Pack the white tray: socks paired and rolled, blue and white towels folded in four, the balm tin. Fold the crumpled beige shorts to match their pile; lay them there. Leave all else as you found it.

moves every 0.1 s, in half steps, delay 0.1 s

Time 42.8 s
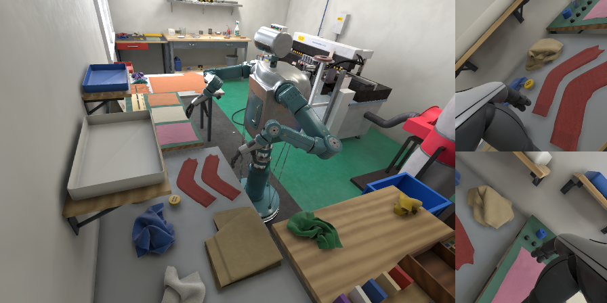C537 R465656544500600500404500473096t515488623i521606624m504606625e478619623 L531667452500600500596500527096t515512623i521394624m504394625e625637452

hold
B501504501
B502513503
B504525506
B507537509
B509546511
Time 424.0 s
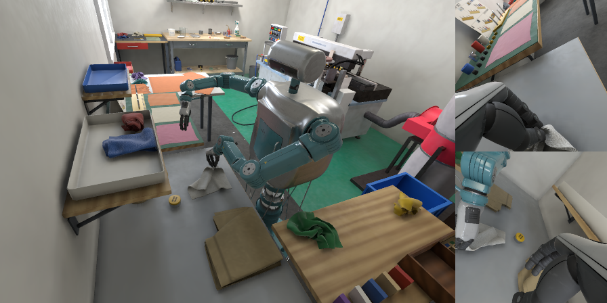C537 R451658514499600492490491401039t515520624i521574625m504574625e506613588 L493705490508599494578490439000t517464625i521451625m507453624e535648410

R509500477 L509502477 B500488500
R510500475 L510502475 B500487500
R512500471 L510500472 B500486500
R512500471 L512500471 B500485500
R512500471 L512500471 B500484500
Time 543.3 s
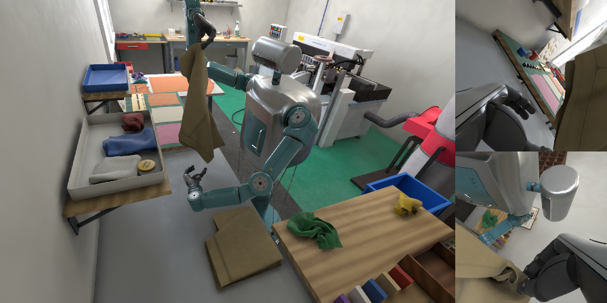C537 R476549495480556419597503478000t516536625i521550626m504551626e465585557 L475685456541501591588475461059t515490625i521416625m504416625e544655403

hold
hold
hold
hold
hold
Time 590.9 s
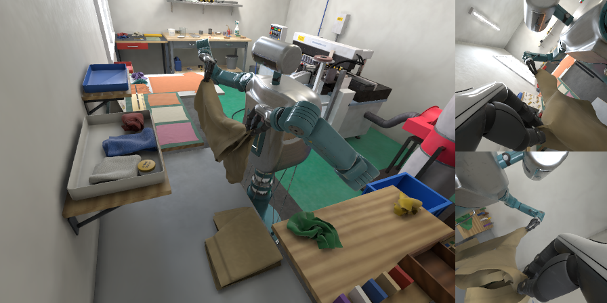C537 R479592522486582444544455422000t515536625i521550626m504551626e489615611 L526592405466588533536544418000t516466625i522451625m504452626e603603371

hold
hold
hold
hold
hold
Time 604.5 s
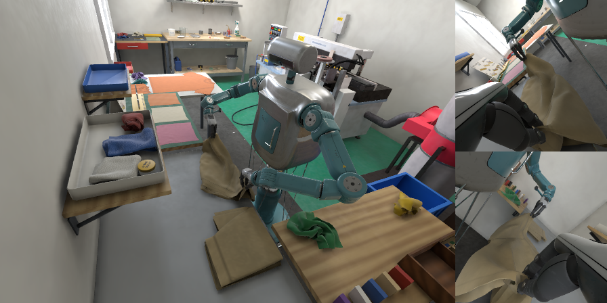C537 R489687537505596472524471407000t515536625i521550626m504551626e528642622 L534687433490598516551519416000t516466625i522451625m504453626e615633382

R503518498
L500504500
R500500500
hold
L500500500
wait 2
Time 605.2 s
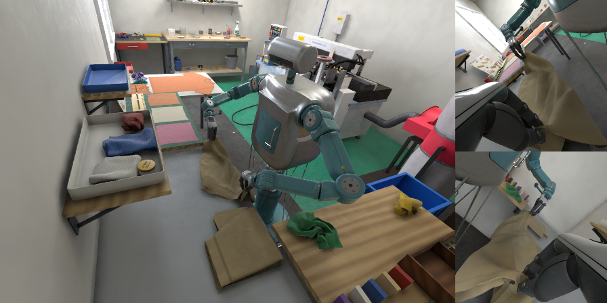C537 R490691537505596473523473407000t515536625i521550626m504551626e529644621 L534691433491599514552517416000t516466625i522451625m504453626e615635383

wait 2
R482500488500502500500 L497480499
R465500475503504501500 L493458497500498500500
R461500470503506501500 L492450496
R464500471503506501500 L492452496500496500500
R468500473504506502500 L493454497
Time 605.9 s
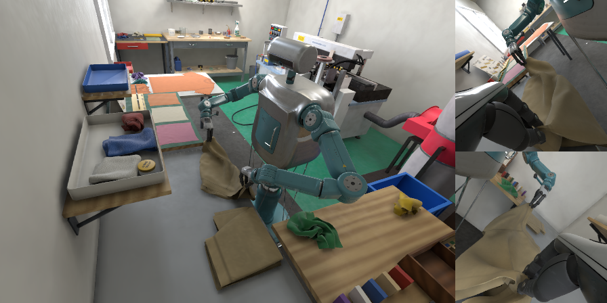C537 R482691532504597475520474405000t515536625i521550626m504551626e523648615 L533681433490599514554517417000t515466625i522451625m504453626e615631381

R470500477504508502500 L494456499500496500500
R474504479503508501500 L493458497
R477510477503506501500 L496458498502498499500
R480518477504506502500 L496460498502498499500
R484526479504506502500 L496460498500496500500
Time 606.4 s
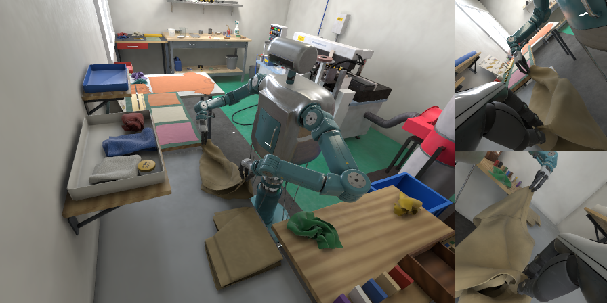C537 R475693525502597478514478404000t515536625i521550626m504551626e519652608 L532670432490599514556517419000t515466625i522451625m504452626e614627380

R485532481503508501500 L497462499
R489534483501506502500 L497466499500498500500
R493522490501504502500 L497478499500498500500
hold
R500500500
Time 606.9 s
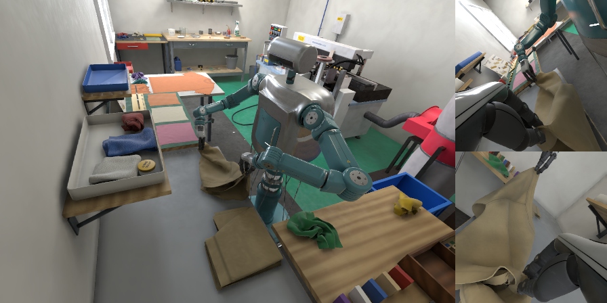C537 R473699522500598479510479403000t515536625i521550626m504551626e518655604 L531663432490599514557517420000t515466625i522451625m504452626e614625379

R500500500
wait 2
R500500500t504533485i498480490m501490494 L500494500
Rt502516493i500496497m500502497 L500486500500498500500
R498500501t500493499i500516501m500517500 L502480499
Rt500482499i500520500m500521500 L502478499501498502500
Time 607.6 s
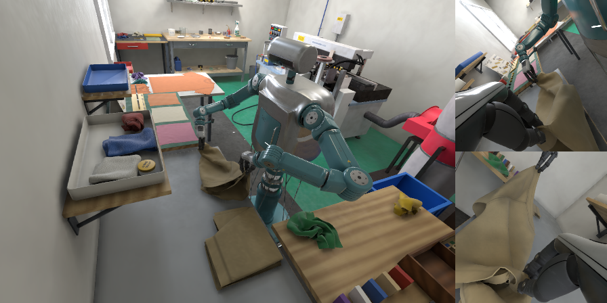C537 R473699522500598479510479403003t515537624i521554626m504557625e518655604 L531661432490599514558517420000t515466625i522451625m504452626e614624379

R499498503t500478500i499523499m500517499 L500474500
Rt500486500i500514499m500511499 L500472500e499484496
R499498503t500495500i500506500m500505500 L500470500502498499500
R499496503 L500470500
R499492506t500501500 L500470500501498502500
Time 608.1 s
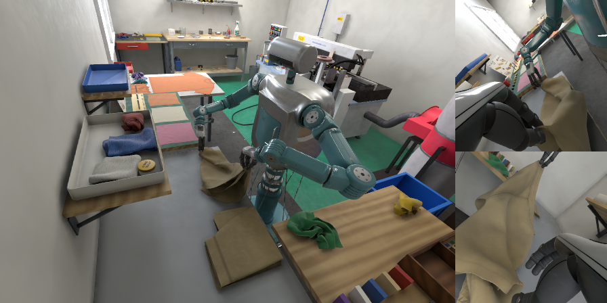C537 R473699523500598479510479403043t515517624i521576625m504575625e518655605 L531654432489598515559518422000t515466625i522451625m504452626e614621378

R497488507 L500468500501498502500
R496482508 L502466499
R497474507 L500466500500498500500
R498472504502502499500 L500468500501496502500
R498470501502504499500 L500468500
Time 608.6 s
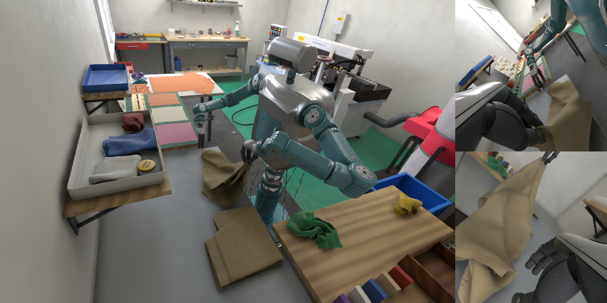C537 R472693524500598480509480403042t515518624i521576626m504576625e517652607 L531645432487598515561520423000t515466625i522451625m504452626e613618378

R499468498503504501500 L502470499
R498466497503504501500 L500472500502498499500
R498464497502504499500 L500474500
R499460496502504499500 L500476500500498500500
R498456494503504501500 L500480500501498502500
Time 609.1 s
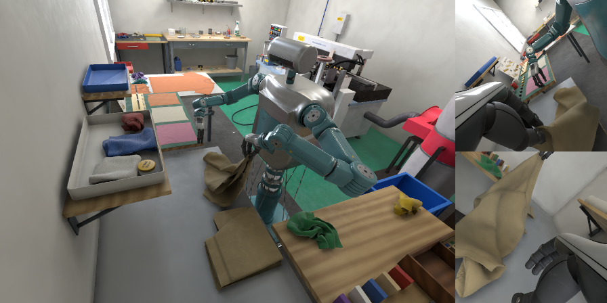C537 R471684524499598482505482402042t515518624i521576626m504576625e515649608 L531638432487598515562520424000t515466625i522451625m504452626e612617377

R498458494503506501500 L500484500
R499474496
R501490497 L500496500
hold
R500500500
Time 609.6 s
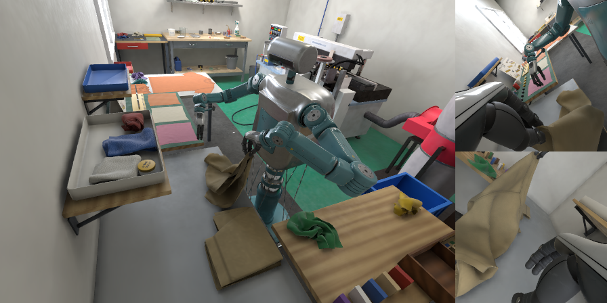C537 R471678523499599483503483401042t515518624i521576626m504576625e513647608 L531636432486598516562521425000t515466625i522451625m504452626e612617377

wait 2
R494500473502502499500t500503500i500497500m500497500 L503496501
R488502446503504501500m500498500 L505494504
R485502433504506499500t500512498i500491498m500496499 L506494506500498500500
R486502435504506499500t500502500i500498500m500499500 L506492506
R489500436504506499500t500508499i500494499m500496499 L508490509
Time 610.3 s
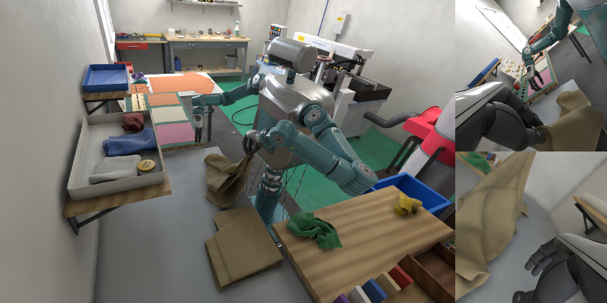C537 R469678514499599485500485401034t516523624i521571625m504573625e509650600 L532635433486598516563521425000t515466625i522451625m504452626e612616377

R489502436504508499500t500495501i500503501m500500501 L511490509
R491504436504508499500m500501500 L510488508500498500500
R495504438504506502500 L510488508
R496504440504506502500 L509488511500498500500
R499506441504506499500 L509488511
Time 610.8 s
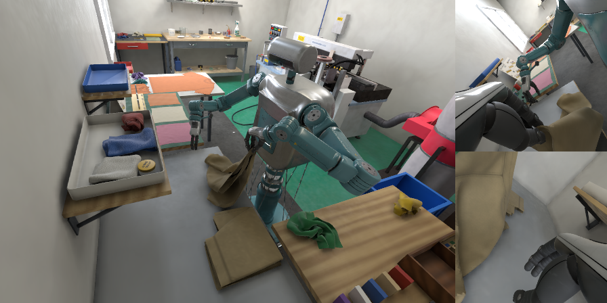C537 R466679495498599490494490401035t515522624i521572626m504573625e502653581 L535632435486598515564521426000t515466625i522451625m504452626e614614377

R504506440504506499500 L509488511
R507506442504506499500 L511488509
R510506443504506499500 L510490508500498500500
R511506445504506499500 L507490507
R513510443504506499500 L506492506
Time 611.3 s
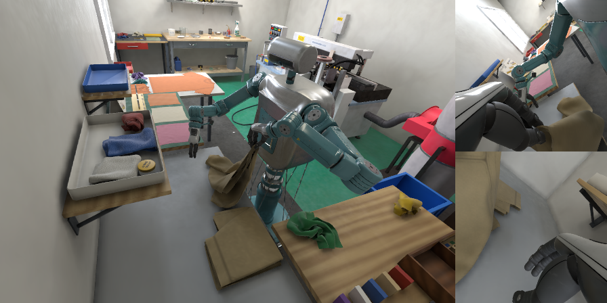C537 R468681480499600495488495401036t515521624i521572626m504573625e499653567 L537629438486598515565521427000t515466625i522451625m504452626e614613377

R513512443504506499500 L505494504
R513514443504506499500 L504496502
R511516445504506499500
R511518445504508499500
R514520445504506499500
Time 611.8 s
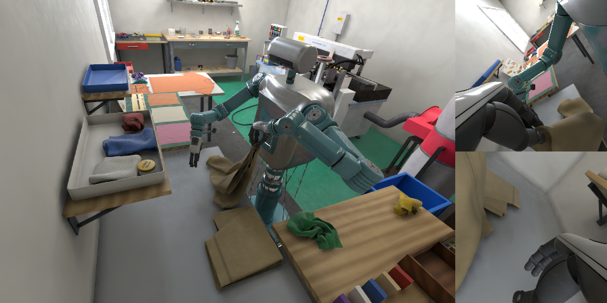C537 R471685465500600500482500402036t515521624i521572626m504573625e500653552 L538628439486598515565521427000t515466625i522451625m504452626e615612377

R514520445504506499500
R514522445504506499500
R514522445504506499500
R515520450504506499500
R510512467503504501500
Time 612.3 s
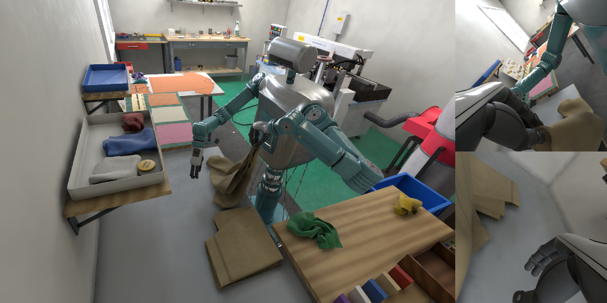C537 R475691451501600504477505403036t515521624i521572626m504573625e503651538 L538628439486598515565521427000t515466625i522451625m504452626e615612377

hold
hold
hold
hold
hold
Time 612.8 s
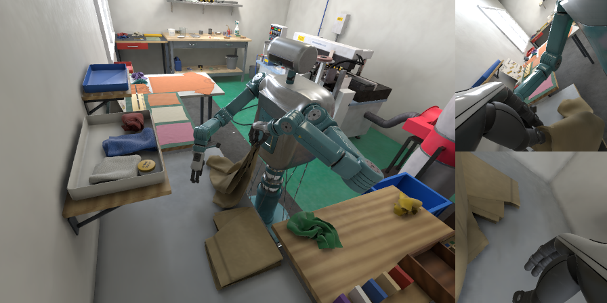C537 R476692448501600505476505403036t515521624i521572626m504573625e504651536 L538628439486598515565521427000t515466625i522451625m504452626e615612377

R516512480499500498500
R531524460498500497500e511496473
R540528452497500495500e506488472
R535526455495500496500e501484476
R534524461495500496500e502486477
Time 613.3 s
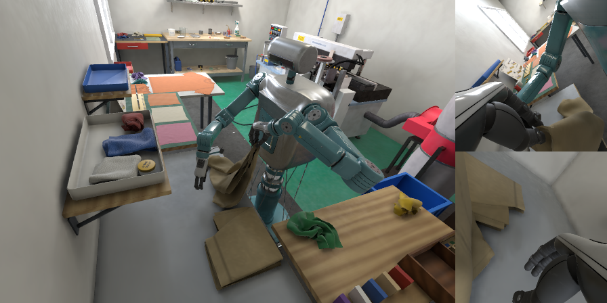C537 R483697439504600503476504403036t515521624i521572626m504573625e505649530 L538628439486598515565521427000t515466625i522451625m504452626e615612377

R533524466e505488478
R532522469495500496500e506492479
R530524473e508494483
R529524478497500495500e506494484
R528524484497500495500e504494488
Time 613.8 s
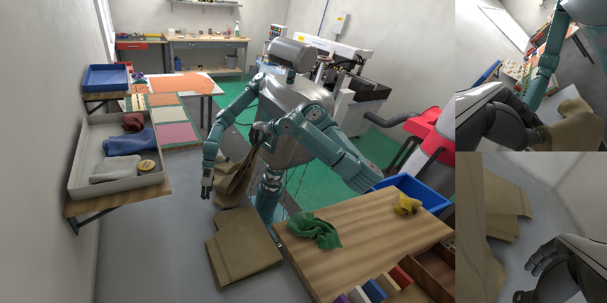C537 R492704431507600500476502403036t515521624i521572626m504573625e507647525 L538628439486598515565521427000t515466625i522451625m504452626e615612377

R527522487e504496492
R529522490e504496492
R526522492e503498493
R521520496e502500496
R513518498e503500498
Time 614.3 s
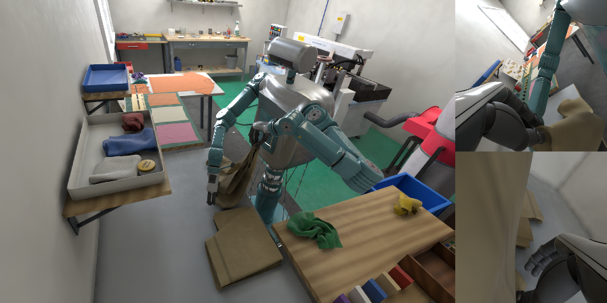C537 R499710428509600499476501403036t515521624i521572626m504573625e508646523 L538628439486598515565521427000t515466625i522451625m504452626e615612377

R507514500e503498498
R504514499
R503512501
hold
R500504500
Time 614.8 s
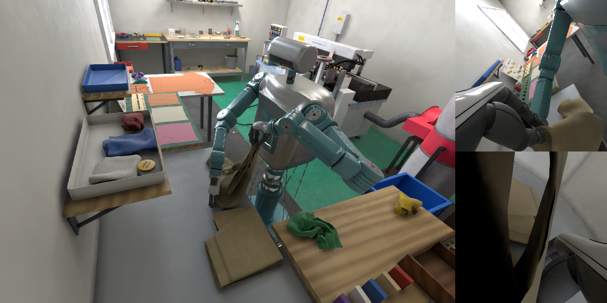C537 R500712428509600499476501403036t515521624i521572626m504573625e509646522 L538628439486598515565521427000t515466625i522451625m504452626e615612377

hold
Rm500500501
hold
R501504502t500503501i500496500m500498501
R501504504t500505500i500494500m500495500
R503504508t500505500i500494500m500495500
R501506509t500506500i500494500m500494500
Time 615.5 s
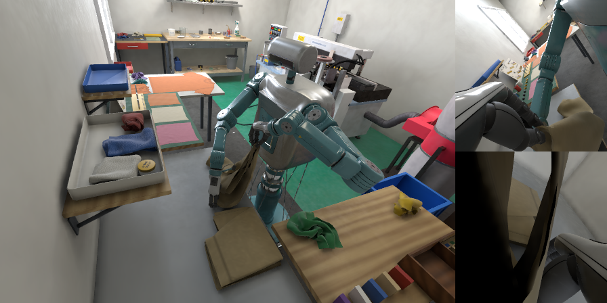C537 R500712429509600499476501403030t515523625i521567626m504569625e508646523 L538628439486598515565521427000t515466625i522451625m504452626e615612377

R503504508t500505500i500494500m500495500
R503504508t500505500i500494500m500495500
R500506507t500505500i500494500m500495500
R500506507t500505500i500493500m500495500
R501504509502500499500t500506500i500493500m500495500
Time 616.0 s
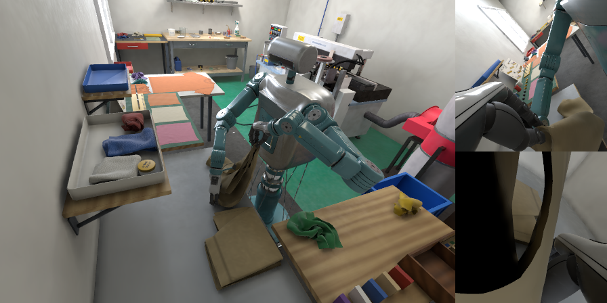C537 R500712430509600499476501403015t515530625i521559626m504561625e507647524 L538628439486598515565521427000t515466625i522451625m504452626e615612377

R501506509t500506500i500493500m500495500
R500506507t500506500i500492499m500495500
R502506506t500506500i500492498m500494500
Rt500507500m500494500
R501506504t500503499m500494499
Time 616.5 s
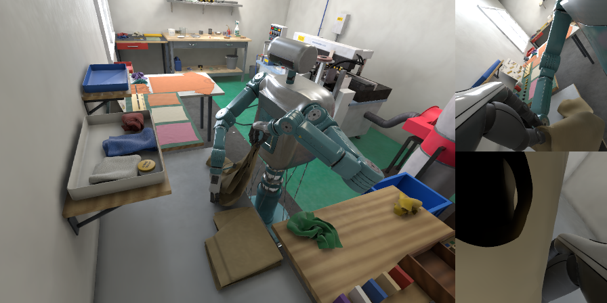C537 R501712431509600499476502403002t515535625i521551626m504554626e507647525 L538628439486598515565521427000t515466625i522451625m504452626e615612377

Rt500505498i500498499
Rt501519494i498489496m501494497
Rt503531488i497482492m501491495
Rt504539482i497478488m501488493
Ri497477488
hold
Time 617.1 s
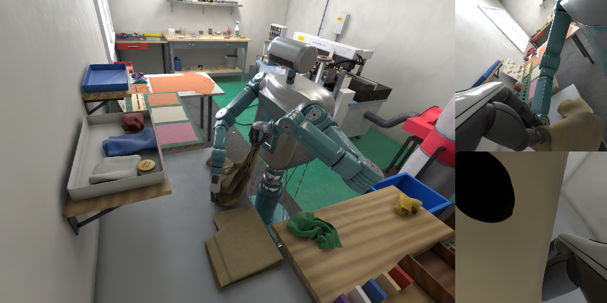C537 R501712432509600499476502403000t515537625i522550626m505552626e507647526 L538628439486598515565521427000t515466625i522451625m504452626e615612377

R499506503503500501500
hold
hold
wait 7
R494502502
R488498501
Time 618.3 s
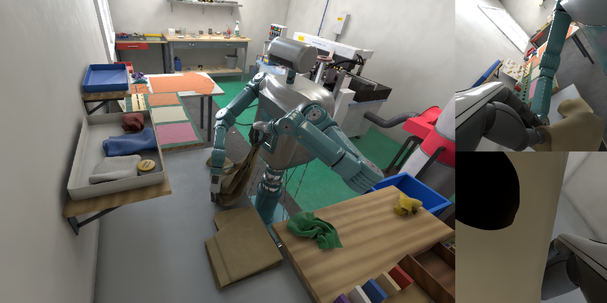C537 R501712432509600500476502403000t515537626i522550626m505551626e507647525 L538628439486598515565521427000t515466625i522451625m504452626e615612377

R484492498
R483486497
R483480497e489484498
R482478495498500501500e486478497
R480478499498504504500e482476502
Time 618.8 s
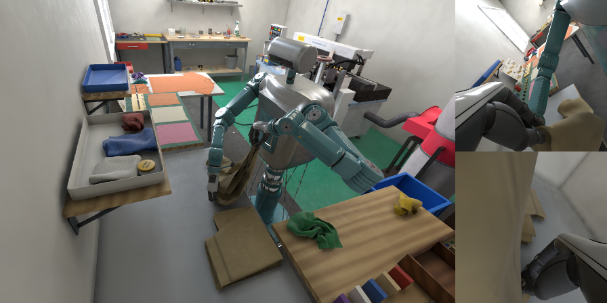C537 R497709431509600500476502403000t515537626i521550625m505552626e505644524 L538628439486598515565521427000t515466625i522451625m504452626e615612377

R478476500496506505500e481482508
R478470503496508508500
R476466507496508508500
R472460512496508508500
R471460514496508508500
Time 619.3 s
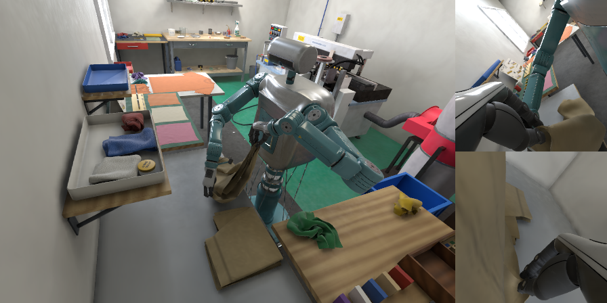C537 R491702431503600497471498404000t515537625i522550625m505551626e500640527 L538628439486598515565521427000t515466625i522451625m504452626e615612377

R468456517496508508500
R464452519496508508500
R463448520496508508500
R464450519497506507500
R477466513498504504500
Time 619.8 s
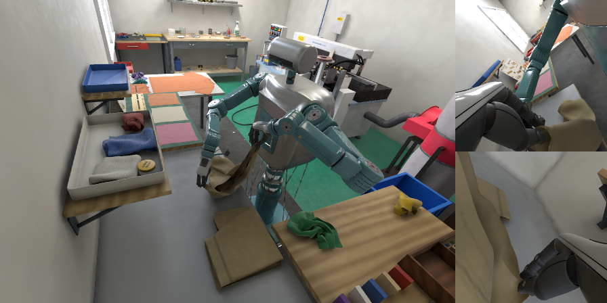C537 R481688436495600492463491407000t515537625i522550625m505551626e493636536 L538628439486598515565521427000t515466625i522451625m504452626e615612377

R492490506
hold
hold
hold
hold
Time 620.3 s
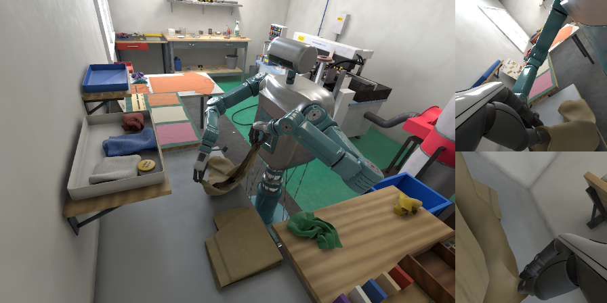C537 R479686437494599491462490408000t515537625i522550625m505551626e493635537 L538628439486598515565521427000t515466625i522451625m504452626e615612377

hold
hold
hold
R500498500
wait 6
R490472499497502502500 L500492500501496502500
R480442499493504504500e484472508 L500486500502494503500
R474428500492504506500e482464509 L500482500502492503500
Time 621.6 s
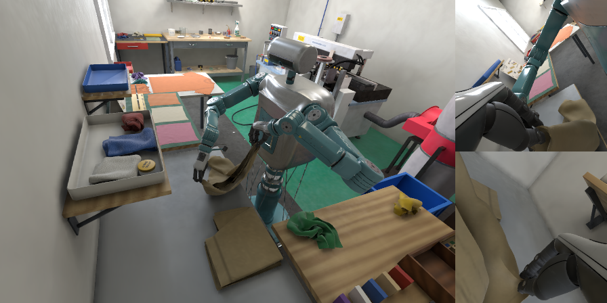C537 R478681437493599490462488408000t515537625i522550625m505551626e491632537 L538627439485598515566522428000t515466625i522451625m504452626e616611377

R475432502492504506500 L500482500502492503500
R476434504492504506500 L500482500502492503500
R476432504493504504500 L500482500503494505500
R478434507493504504500 L499480498503494505500
R480434506493504507500 L499480498502492503500
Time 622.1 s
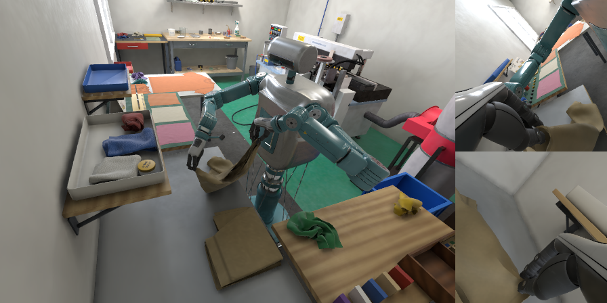C537 R471663437488598483459479411000t515537625i522550626m505551626e488625541 L537622439480597517570526433000t515466625i522451625m504452626e619608377

R479436509493504507500 L499478498501492504500
R481436510492504506500 L499478498502494506500
R484438513493504504500e488470518 L497478499503494505500
R486438514493504504500 L497478499502492503500
R486440514492504506500 L496476498502492503500
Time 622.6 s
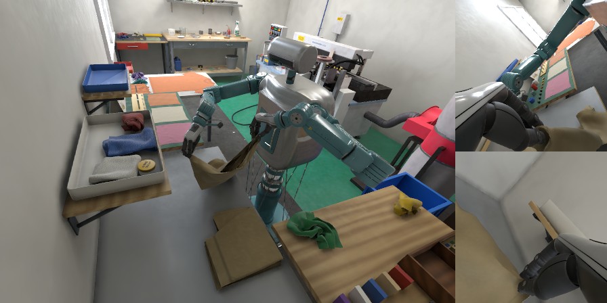C537 R466646440482596477457471414000t515537625i522550625m505551626e485618545 L537617439475595517573530438000t515466625i522451625m504452626e620606378

R487440516492504506500 L496476498502492503500
R491442515492504506500 L497476499503492505500
R494444516493504504500 L499476498502494506500
R494444521493504504500 L498474497502492506500
R495442522493504504500 L495472496503490508500
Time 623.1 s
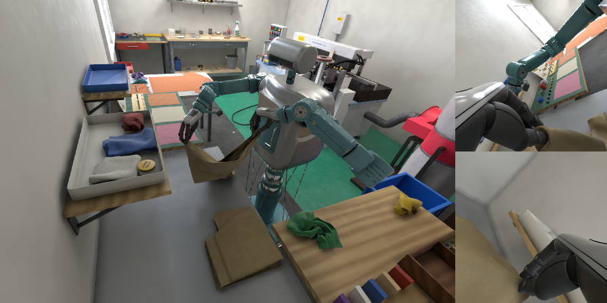C537 R463630444476593471456463418000t515537625i522550625m505551626e483613549 L536610438470594517575534444000t515466625i522451625m504452626e620606378

R495446525493506504500 L495472496503490508500
R496444527492506506500e495474525 L494472494503490508500
R497446528493506504500 L491470494503490508500
R497446531493504504500 L490468492503490508500
R496446534493504504500 L489468491503488508500
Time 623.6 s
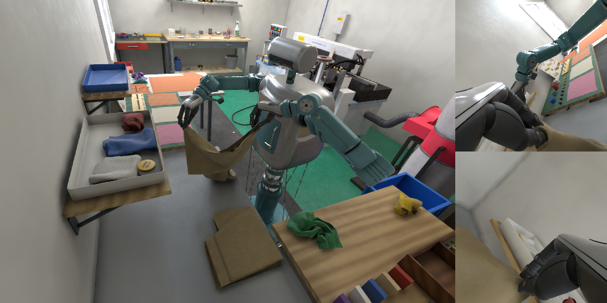C537 R462615451471589466454456423000t514537625i522550625m505551626e482608556 L533603437461591516577541452000t514465625i522451625m504452626e618605377

R495446537493504504500 L489468491503488508500
R497446538493506504500 L489466491503490508500
R497450538493506504500 L489466491503490508500
R497450538493504504500 L487466492503490508500
R496452541493504504500 L487466492503490508500
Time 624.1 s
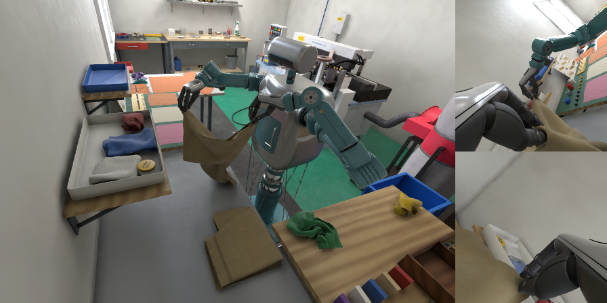C537 R460601461466586462452449428000t514537625i522550625m505551626e481603563 L530594434454588514579548461000t514465625i522451625m504452627e612606376

R496454541493506504500 L487466492501490509500
R498456540493506504500 L487468492501488509500
R499456542493504504500 L487470492503488508500
R499458542493504504500 L487468492504490509500
R498462540493506504500e505486533 L488470493504490509500
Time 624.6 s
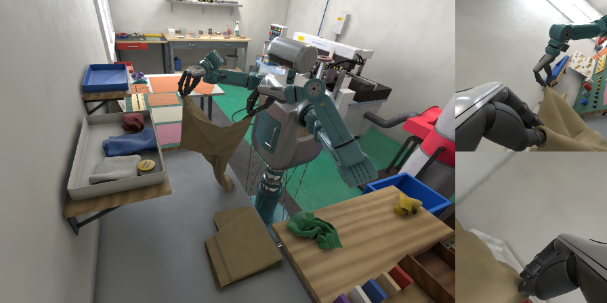C537 R459589471460582458452442434000t514537625i522550625m505551626e482600572 L526585431446584511578554470000t514465625i522451625m504452627e605606376

R499464539493506504500e506486534 L488472496503490508500
R499464539494504506500 L488472496502490506500m501513492
R501466538496504505500 L489472498500492507500
R504468538497506502500 L489474498500492507500
R505468537495506503500 L489474498500492507500
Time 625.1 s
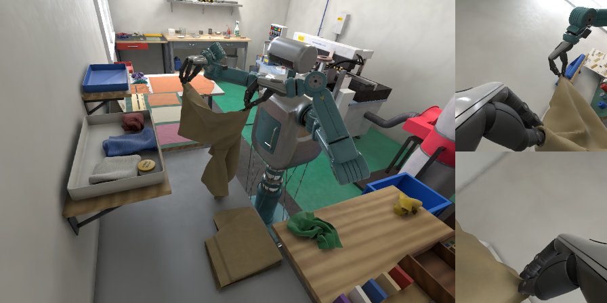C537 R459580482455578456451437439000t514537625i522550625m505551626e484597580 L522578430440580508577560477000t514465625i522451625m505452627e598604376

R505468540496506505500 L489474498500492507500
R506470542498506504500 L489474498500492507500
R510470541498506504500 L488476496500494507500
R510470541496506505500 L489476498502494506500
R513472542495506503500 L489476498502492506500
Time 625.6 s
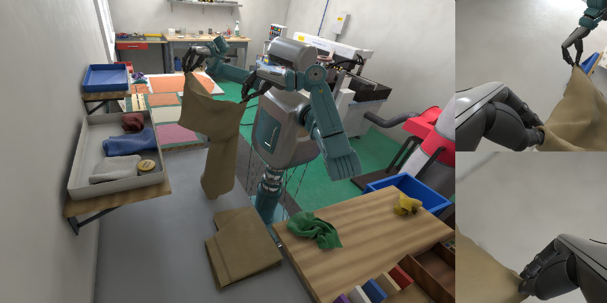C537 R460572491450575456450434444000t514538625i522550625m505551626e486595585 L519572429435576504574564482000t514465625i522451625m505452627e593601376

R511474543497506502500 L489476498500492507500
R514474543498506504500 L489478498500492507500
R516474542498504504500 L489478498500492507500
R517476544497504502500 L489478498500492507500
R515478545495506503500 L488478501502494506500
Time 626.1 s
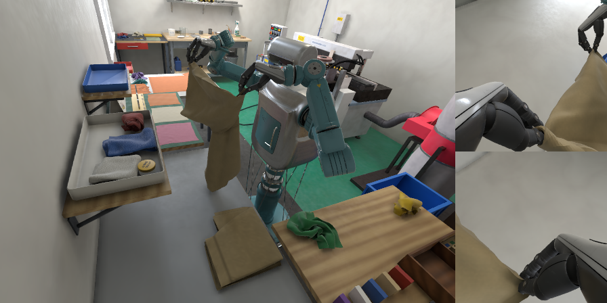C537 R464564504445571456450430449000t514538625i522550625m505551626e490592594 L516565428430572500571569488000t514465625i522451625m505451627e587598378

R517480544496506505500 L488478501502494506500
R518482546498506504500e522492536 L488478501500492507500
R518482546497506502500 L487480499500492507500
R517484544497506502500 L490482499500492507500
R512492528 L494488499
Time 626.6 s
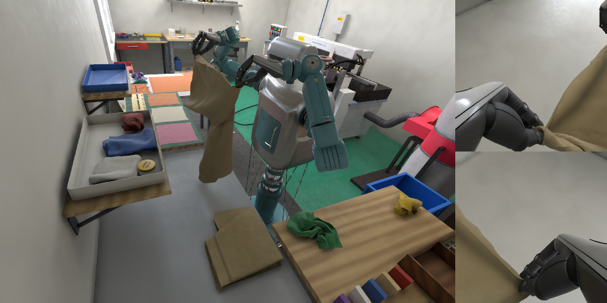C537 R469559516441568456450426454000t514538625i522550625m505551626e495591603 L512559428426568496568573493000t514465625i522451625m505451627e582595379

hold
hold
hold
R500498500
hold
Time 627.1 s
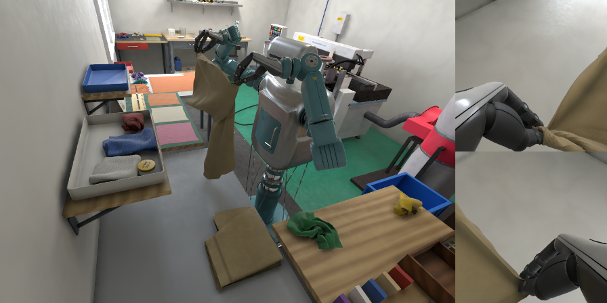C537 R470559518440567457450426455000t514538625i522550625m505551626e495591604 L512558428426567495567574494000t514465625i522451625m505451627e582595379

hold
hold
hold
hold
hold
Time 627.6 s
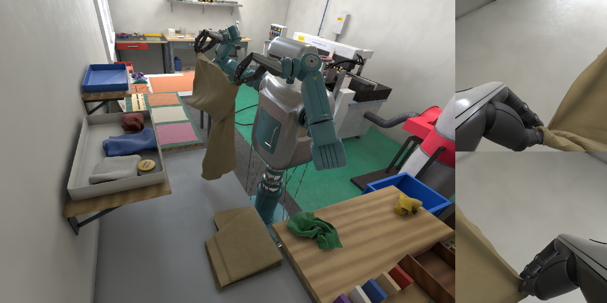C537 R470558518440567457450426455000t514538625i522550625m505551626e495591604 L512558428426567495567574494000t514465625i522451625m505451627e582595379

hold
hold
hold
hold
hold
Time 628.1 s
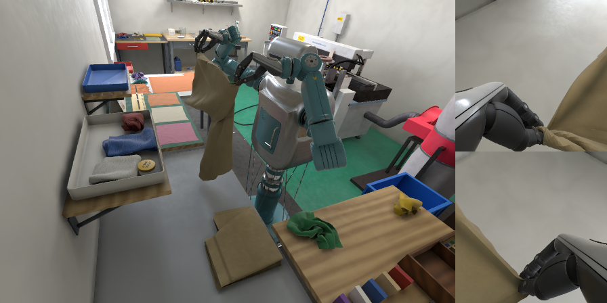C537 R470558518440567457450426455000t514538625i522550625m505551626e495591604 L512558428426567495567574494000t514465625i522451625m505451627e582595379

hold
hold
hold
hold
hold
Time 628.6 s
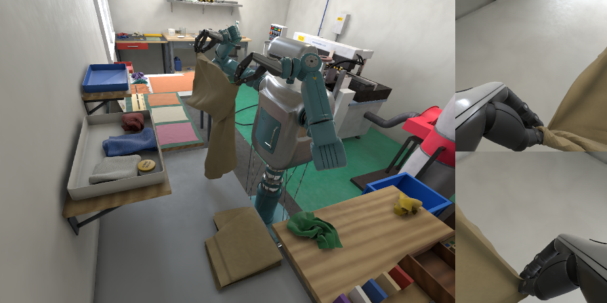C537 R470558518440567457450426455000t514538625i522550625m505551626e495591604 L512558428426567495567574494000t514465625i522451625m505451627e582595379

hold
hold
hold
hold
hold
